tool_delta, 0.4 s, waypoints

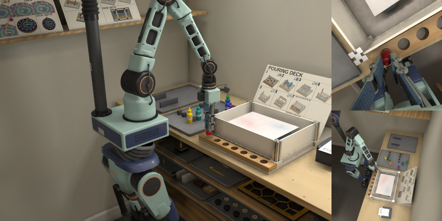R 171 695 1547, 1 100 0, 39 0 -92, 18. Base. Camera 1647, -1 37 93, 100 4 0

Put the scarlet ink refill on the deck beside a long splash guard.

R500500500500500500514 B500500500
